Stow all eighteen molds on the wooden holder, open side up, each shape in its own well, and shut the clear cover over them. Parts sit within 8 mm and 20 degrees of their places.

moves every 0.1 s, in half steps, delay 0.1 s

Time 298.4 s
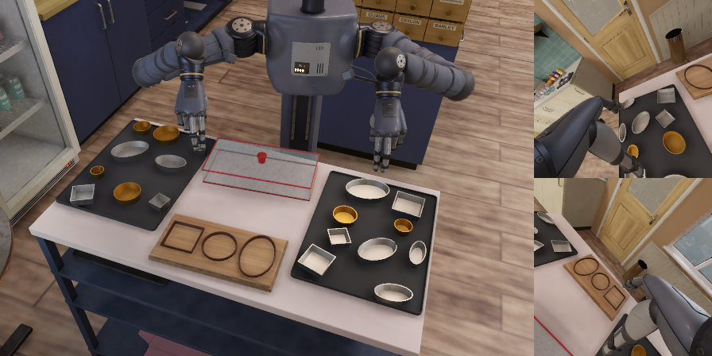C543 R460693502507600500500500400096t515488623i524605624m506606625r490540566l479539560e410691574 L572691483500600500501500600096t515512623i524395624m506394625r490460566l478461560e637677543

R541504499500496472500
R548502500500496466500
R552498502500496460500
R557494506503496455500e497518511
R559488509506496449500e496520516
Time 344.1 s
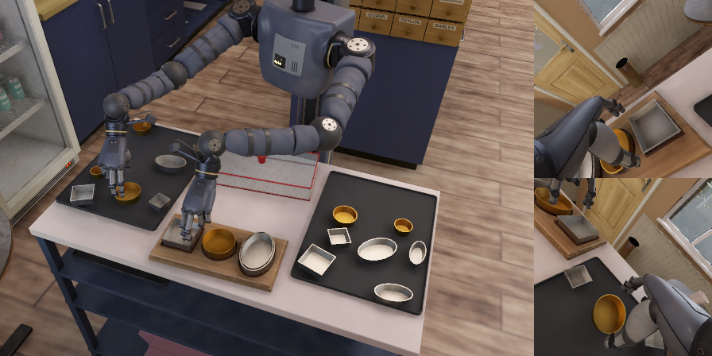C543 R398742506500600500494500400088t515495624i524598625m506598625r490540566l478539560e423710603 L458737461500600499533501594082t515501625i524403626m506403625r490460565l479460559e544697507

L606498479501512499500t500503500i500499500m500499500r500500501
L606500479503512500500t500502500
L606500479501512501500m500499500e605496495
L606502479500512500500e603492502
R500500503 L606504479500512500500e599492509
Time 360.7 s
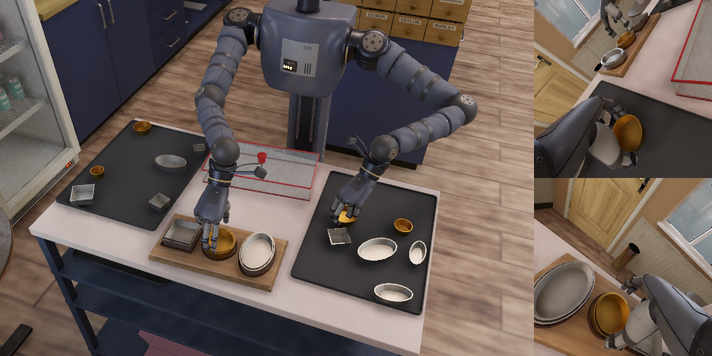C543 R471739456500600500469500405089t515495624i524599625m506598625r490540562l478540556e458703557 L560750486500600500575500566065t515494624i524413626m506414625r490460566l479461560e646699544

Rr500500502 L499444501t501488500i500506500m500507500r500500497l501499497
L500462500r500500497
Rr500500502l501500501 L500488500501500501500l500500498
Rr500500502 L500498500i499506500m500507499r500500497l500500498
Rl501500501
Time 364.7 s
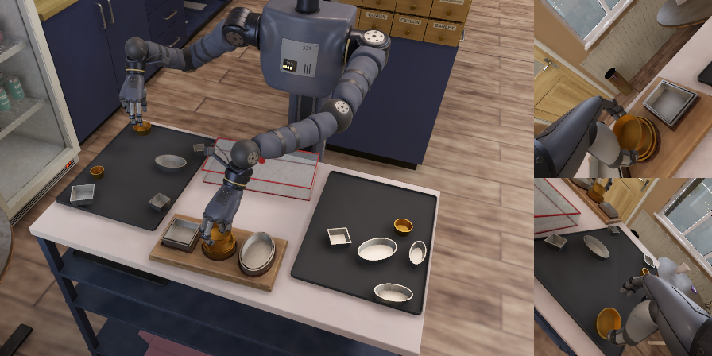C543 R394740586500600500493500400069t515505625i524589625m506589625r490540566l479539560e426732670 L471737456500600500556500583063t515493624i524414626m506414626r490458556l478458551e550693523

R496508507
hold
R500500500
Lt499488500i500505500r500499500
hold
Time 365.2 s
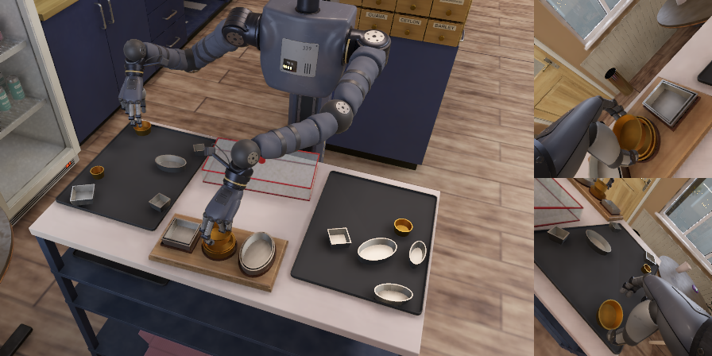C543 R393742589500600499494499400069t515505625i524589625m506589625r490540566l479539560e428733671 L471737456500600500555500583063t515493624i524414626m506414626r490458556l478458551e550693523

hold
L501498499
hold
hold
hold
R500514500 L499510501e497494497
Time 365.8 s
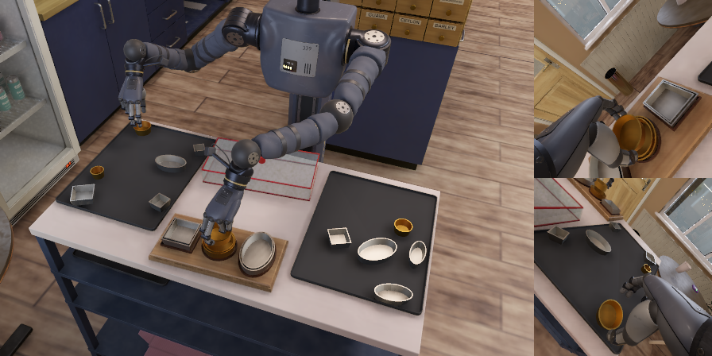C543 R393742589500600500494500400069t515505625i524589625m506589625r490540566l479539560e428733671 L472737455500600500555500583063t514493624i524414626m506414626r490457556l478458551e550693523

R500528500 L499522501e499498499
R500536500 L500526500e500504500
R501534501 L501524499t501488500i499505500e497504500
R501524501 L501518499e496500499
R500516500t500503500i500496500m500496500 L500512500t501491500i499504500m500505499
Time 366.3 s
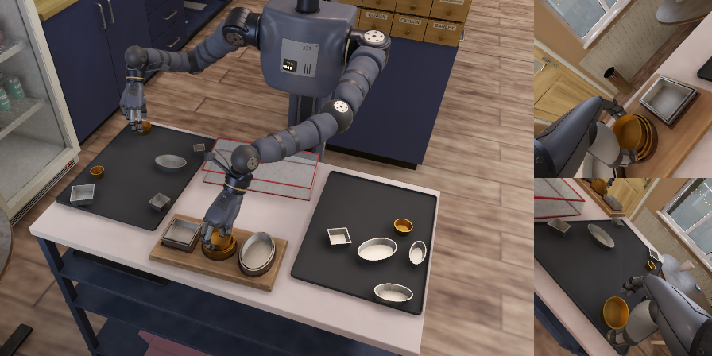C543 R393749589500600500494500400069t515505625i524589625m506589625r490540566l479539560e431736672 L471742455500600500555500583063t514493624i524414626m506414626r490457556l478458551e550693523

R500510500i500495500m500495500 L499504501500500500500t500497500i500501500m500502500
Rt500503500i500495500m500495500 L500502500t500501500i500499500m500499500
Rt500503500i500495500m500495500 Lt500502500i500498500m500498500
Rt500503500i500495500m500495500 L501500501t500503500i500496500m500497500
Rt500503500i500495500m500495500 Lt500504500i500495500m500496500
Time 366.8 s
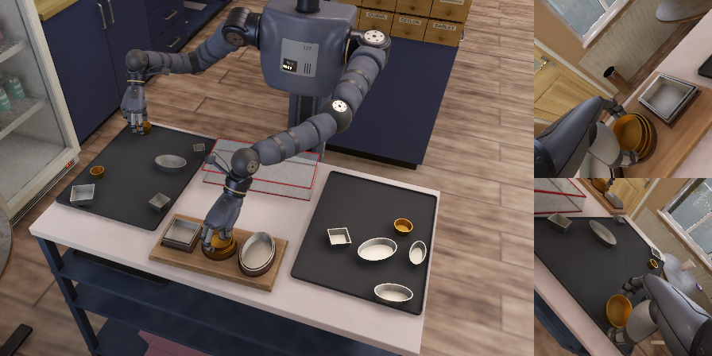C543 R393752589500600500494500400061t515508625i524583625m506584626r490540566l479539560e432736672 L471744455500600500555500583067t514495625i524413626m506413626r490457556l478458551e550693523

Rt500503500i500495500m500495500 L500498500t500505500i500495500m500494500r500502503l501502503
Rt500499500i499500500m500499500 L500486500r500503504l500501503e501482496
R500498500t500504500i499499500m500498499r500500499 L500472500t501502500r500502506l500501504e501476493
R500482500t501510500i499497500m500497499r500500497l500500498 L501458499l500501502e503474494
R501464499t501513499i500495500m500495499l501500497 L501456501r500500502l501502504
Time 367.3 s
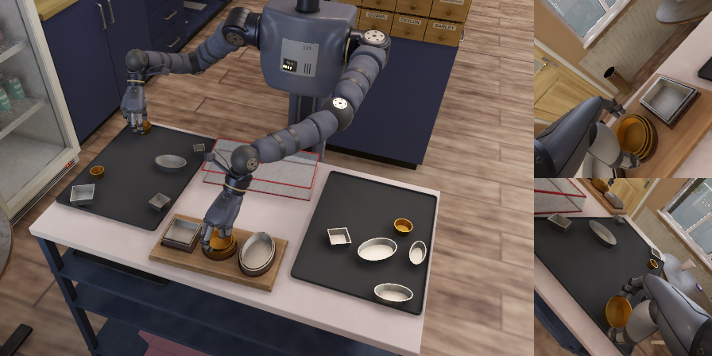C543 R393751589500600500494500400057t515508625i523580625m506580626r490540566l479539560e432736672 L471741455500600500555500583078t514500625i524407626m506406626r490460560l478459554e550690523

R501448499r500500497 L501470501r500500502
R501444501t500512499i500493499m500493499r500500497l501501497 Lr500500502l501501503
R500462500r500500497 Lr500500502
Rr500500497l500500498 Lr500500502l500500502
Rr500500497l500500498 Lr500500502
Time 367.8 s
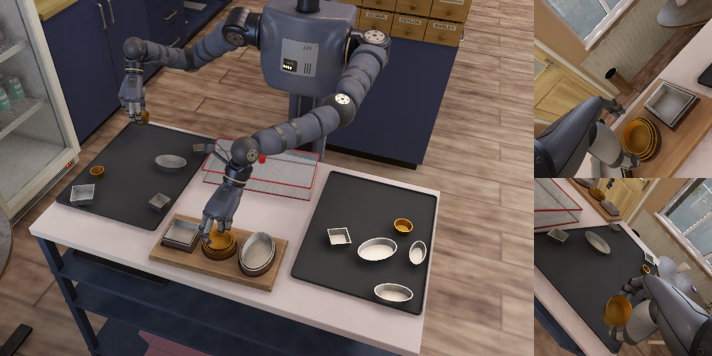C543 R393740588500600499494499400054t515510625i524579625m506579625r490540561l479540555e427732671 L471735456500600500555500583078t515500625i524407626m506406625r490460564l479461558e551687522

L500498500
R503500497m500494499r500501497l500501498 L503498500t500497500i500503500m500504500
R511496483 L518496502t500496500i500504500m500505500l501500500
R521490465501502501500 L537496503t500496500
R536488442501504501500r500501499l500501499 L558496507t500496500i500504500m500505500
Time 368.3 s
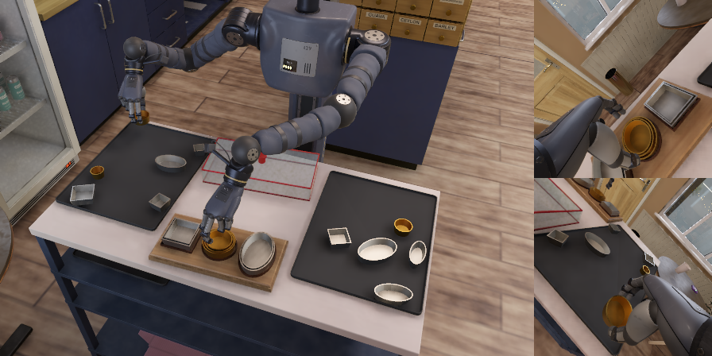C543 R394740587500600500494500400054t515510625i524579625m506579625r490541558l479540553e426732670 L472734456500600500556500583074t515498625i524409626m506409625r490460566l478461560e553687521

R546490424500504500500 L573498512t500496500i500504500m500505500
R553490414500504500500 L586498513t500496500i500504500
R554490410500506500500r499501499l500501499 L590500515t500499500i500500499m500501500e608502486
R556490406497506500500 L593500515t500494500i500502500m500503500r500500499l500500499
R557492404497506500500e459476425 L593500515t500499500i500501500m500501500r501500500l500499500
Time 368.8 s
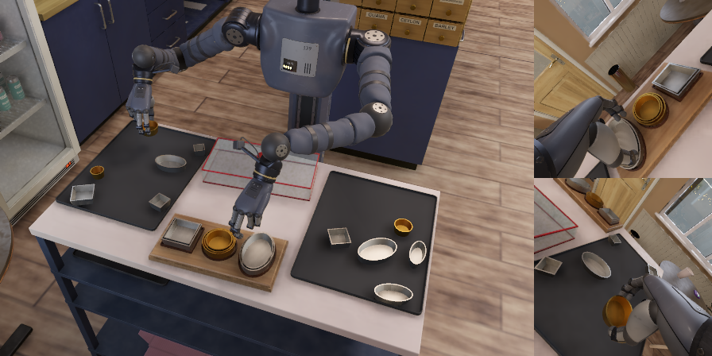C543 R406737567500600501490501401054t515510625i524579625m506579625r490542557l478541552e416726660 L492734459500600499555501583063t515493625i524414625m506415626r490460566l479461560e579689515

R557492404499506499500e469488409 L593502515t500494500i500503500m500503499r500500499l500500499
R556494406499506499500e486506395 L593502515t500501500i500501500m500499500r500500501l500500501
R557494404499506499500e503520387 L593502515
R557494404497506500500e518526381 L592502516
R557494404499504501500 L592504516
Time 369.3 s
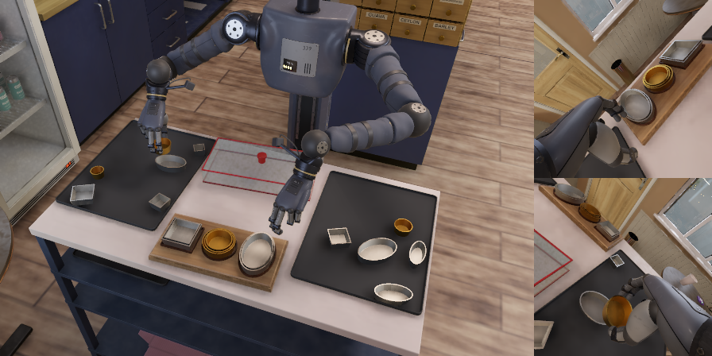C543 R421736541500600501484501401054t515510625i524579625m506579625r490542556l478542551e409725634 L518734463500600499555501583059t515490625i524416625m506416625r490460566l478461560e605690517

R557496404499504501500 L593504515l500500499
R557496404497506500500 L592504513
R557498407499506499500 L590506515
R557498407500504500500 L592506516
R556498406499504501500 L593506515e572486547
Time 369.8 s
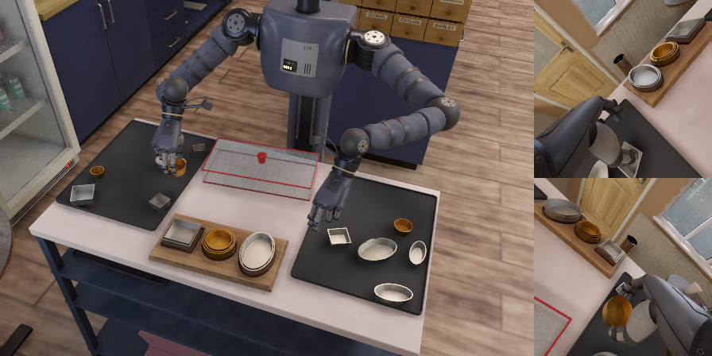C543 R436735515500600500479500402054t515510625i524579625m506579625r490542556l478542551e419728604 L543735467500600499555501583060t515491625i524416625m506416626r490460566l478461559e627691526

R556498406499506501500 L593508515
R557500407499506499500 L592506513
R556500406499506499500 L590508515
R556502406499506501500 L592510516
R556502406499506501500 L592510516
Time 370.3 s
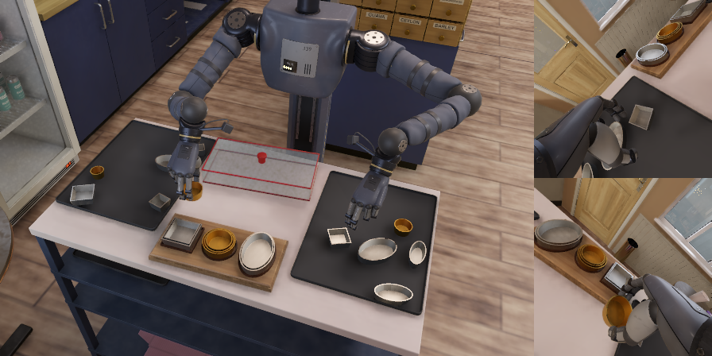C543 R451735489500600501474501403054t515510625i524579625m506579625r490542556l478542551e434724580 L568737470500600500555500583060t515491625i524416625m506416626r490460566l478461559e645688540

R554504407497506500500 L590510515
R551504413 L586510513
R547506420499504499500 L578510513
R539506431499504499500 L565508512
R531506444e547450468 L552510507
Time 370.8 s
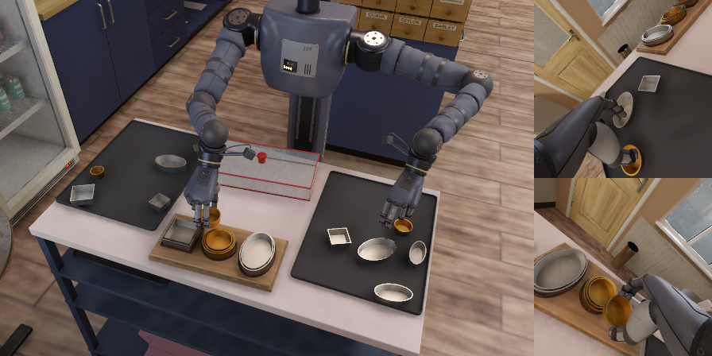C543 R466735465500600501470501405054t515510625i524579625m506579625r490542556l478542551e452712562 L591740474500600500555500583060t515491625i524416625m506416626r490460566l478461559e656685555

R521506459497502500500e531458478 L537508506
R513506473e521470485 L525506506
R506506489499502499500 L513504504
hold
hold
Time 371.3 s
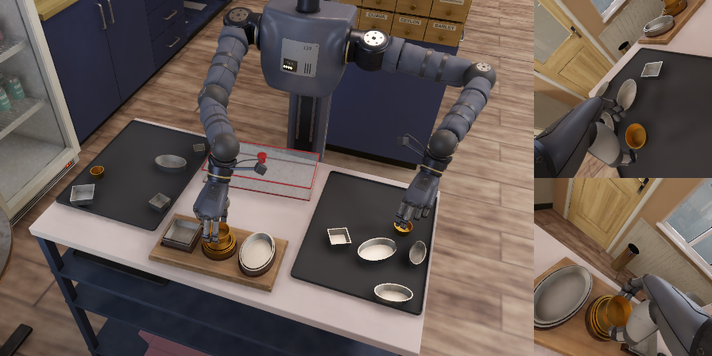C543 R471737455500600500468500405054t515510625i524579625m506579625r490542556l478542551e461703556 L601742476500600500555500583060t515491625i524416625m506416626r490460566l478461559e659683561

R499500499
hold
hold
R500510500 L499514501
R499520501e496506501 L497530500
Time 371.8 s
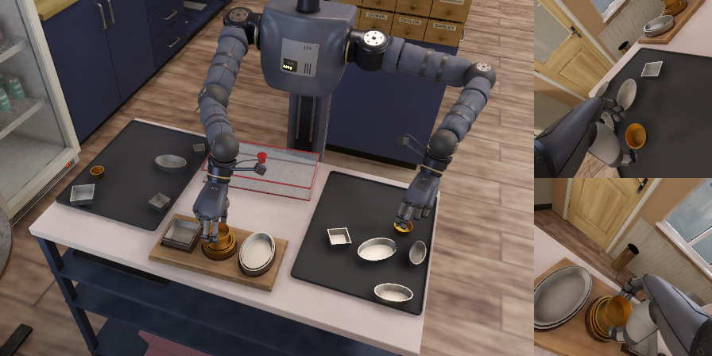C543 R471737455500600500468500405054t515510625i524579625m506579625r490542556l478542551e461703556 L601742476500600500555500583060t515491625i524416625m506416626r490460566l478461559e659683561

R499524501e493504501 L499536499
R500522500e493500501 L500534500
R500516500e496500501 L501526501
R499510501t500509499i499495499m500496499r500501500e494498500 L500518503t500496500i500504500m500504500
R499506501t500503500i500498500m500498500r500501500e494498500 L499510501i500505500m500505500
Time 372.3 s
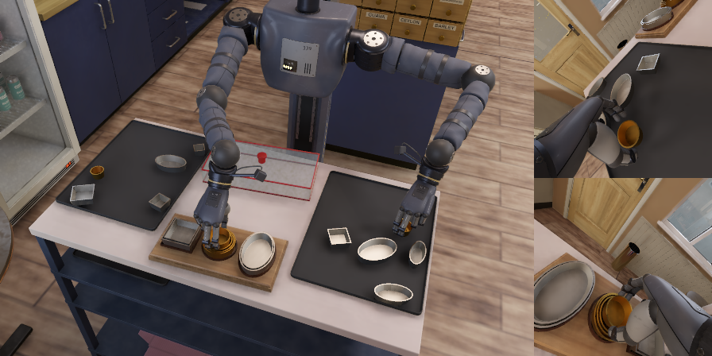C543 R471742455500600500468500405054t515510625i524579625m506579625r490542556l478542551e460703556 L601750476500600500555500583060t515491625i524416625m506416626r490460566l478461559e659684559

Rt500499500i500501500m500501500r500499500e494494497 Lt500496500i500505500m500505500
Rt500498500i500503500m500502500r500499500 L500500500t500496500i500505500m500505500
Rt500497500i500504500m500504500 Lt500496500i500505500m500505500
Rt500496500i500504500m500505500 Lt500496500i500505500m500506500
Rt500495500i500507500m500508500r500500503l500498504 L500500500t500501500i500501500m500505500
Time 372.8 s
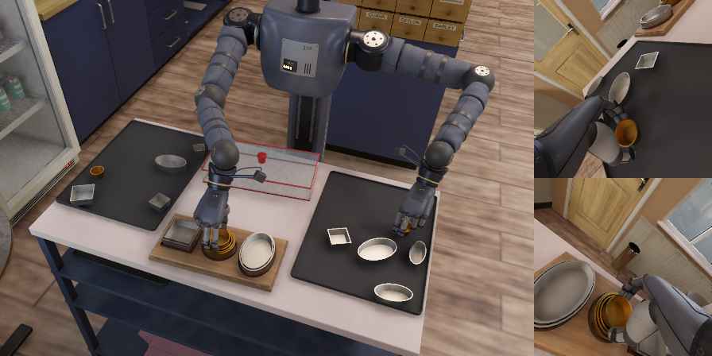C543 R471743455500600500468500405059t515507624i524582625m506581625r490542556l478542551e459703556 L601752476500600500555500583048t515486625i524423625m506423626r490460566l478461559e659684559

R500488500t500498500m500506500r500499504l500499503 Lt500498500i500501500m500501500
R500472500r500499507l501498506 L500498500t500493499i500502500m500502499r500500499l501500499
R500458500l500500503 L499482501t500487498i499505499m500503498r500500497l501500497
R499456501r500499504l500500503e492474494 L500464500t500487498m500505498
R499470501r500500502l500500502 L500448500t501488499i499507499m500507499r500500497
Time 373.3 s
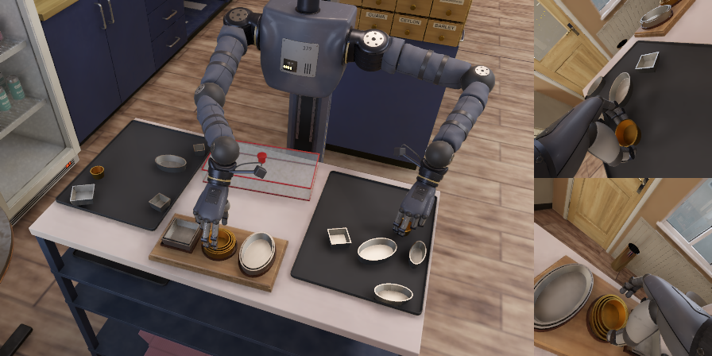C543 R471738455500600500468500405069t515504624i524588625m506589625r490541563l478540556e459701556 L601750476500600500555500583045t515485624i524424626m506425625r490460565l479461558e659684559

Rr500500502 L500442500m500507499r500500497l501499497
Rr500500502 L500462500
Rl501500501 Lt501488498r500500497
Lr500500497l500500498
Rl501499501
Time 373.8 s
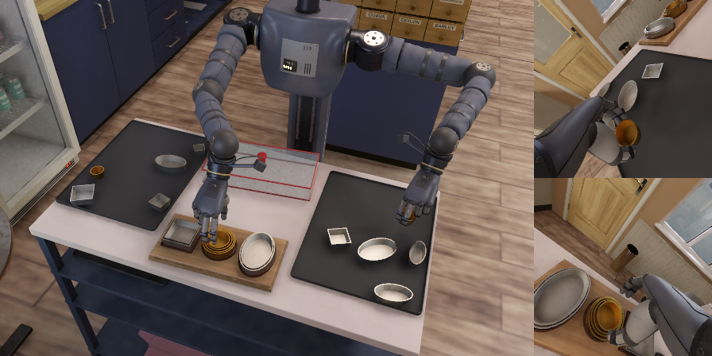C543 R471734455500600500468500405069t514504624i524588625m506589625r490540566l478540559e458698555 L601740476500600500555500583044t515485624i524425625m506426626r490460560l479460554e660683561

R497498503t501498500i500503500m500503500 L496498501r500499497l500500498
R483496508500504500500 L479494498
R465494515500510500500m500502500 L458490494
R443496525500516500500t500499500 L432488488r499499499l500499499
R428498532500522500500 L412488485
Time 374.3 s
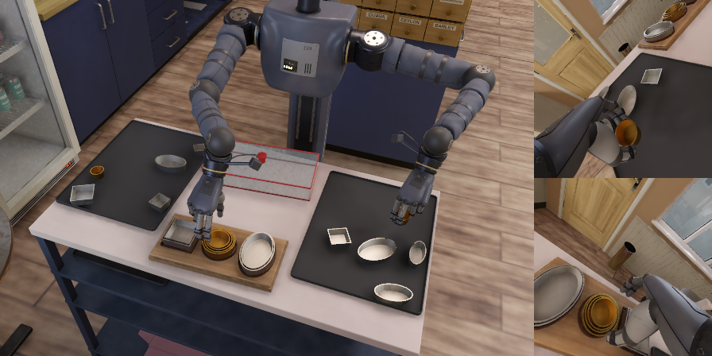C543 R466733457500600500463500407074t515503624i524591625m506591625r490540566l479539559e455699557 L595739475500600500555500583044t515485624i524425625m506426626r490459557l479460552e658684558

R416500538500524500500 L400488484e458510435
R412500539500524500500 L394488484r500499499l500499499e449510432
R409500542501526499500 L393488482
R409500542501526499500 L391492484
R411504541501526501500 L391494484
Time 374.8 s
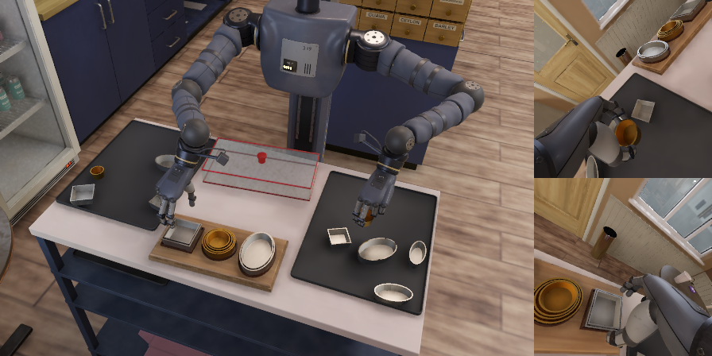C543 R443733468500600500443500418074t515502624i524591625m506591625r490540566l479539559e440704564 L567736470500600500555500583044t515485624i524425625m506426626r490458556l478458551e646687541

R411504541501526501500 L390494482
R412506542500526500500e455498531 L391494481
R409506542500526500500e459500532 L391494484
R409504542500526500500e464502529 L391496484
R412506542501526499500e469502528 L391496484
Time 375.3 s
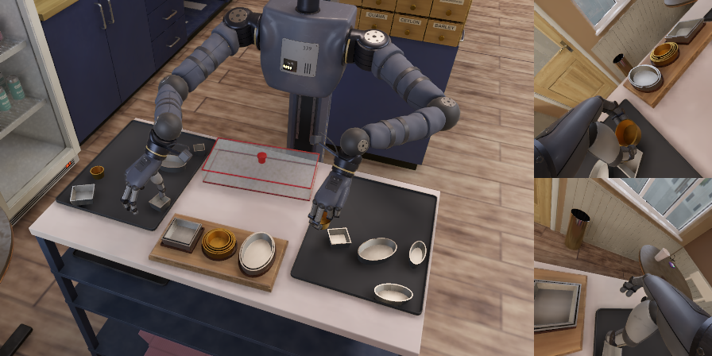C543 R419734479500600500425500434074t515502624i524591625m506591625r490540566l479539559e428705573 L537735466500600500555500583044t515485624i524425625m506426626r490458556l478458550e625690525

R411508541501526501500e472500528 L393496482
R411510541501526501500e473496527 L393496482
R411510541500524500500e474498525 L391498484
R411508541500524500500 L391500484
R409510542500526500500 L391500484e391492492
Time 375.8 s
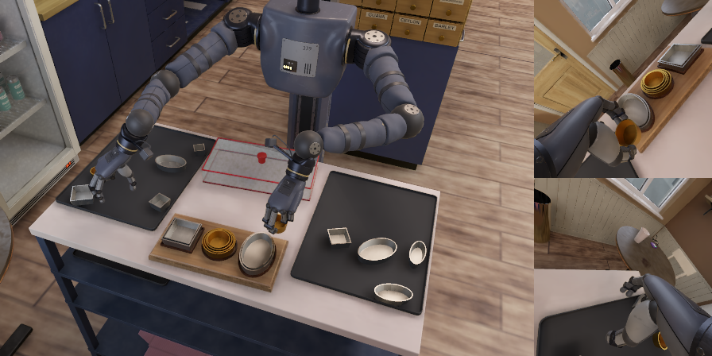C543 R395737490500600500411500454074t515502624i524591625m506591625r490540566l479539559e420705581 L507734461500600500555500583044t515485624i524425625m506426626r490458556l478458550e597691516

R414512541500526500500 L393500482e384490499
R418512539500524500500 L398502482e384490508
R423512536501522501500 L407504485
R436510529501520501500 L422504487t500488498r500499500
R452510522499516501500 L438504488
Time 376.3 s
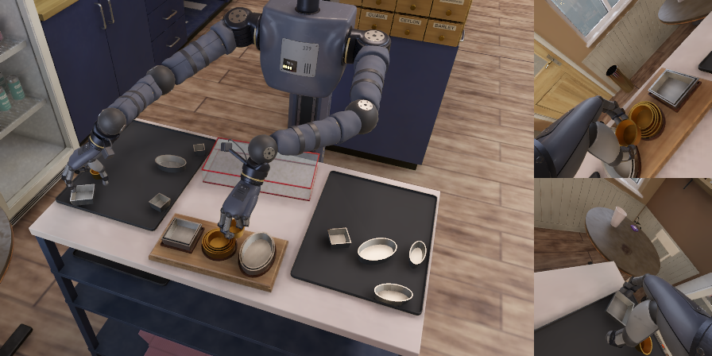C543 R372740501500600500403500475074t515502624i524591625m506591625r490540566l479539559e416704585 L480735457500600501555499583044t515485624i524425625m506426626r490458556l478458550e566688517

R466508517499512501500 L456504493
R476506513 L470502496
R489502506500502500500 L486502497
R497500503500502500500
L501500499
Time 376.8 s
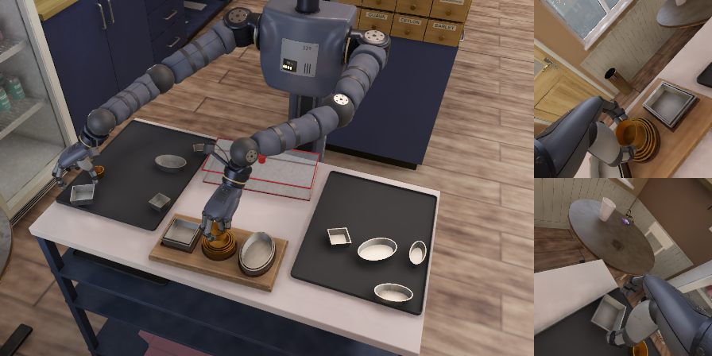C543 R365742504500600500402500483074t515502624i524591625m506591625r490540566l479539559e416703585 L471736456500600500555500583044t515485624i524425625m506426626r490457556l478458550e550688522

hold
R500502500 L501500499
R499516499 L501510499
R500530497 L501520499
R501536499 L501526499
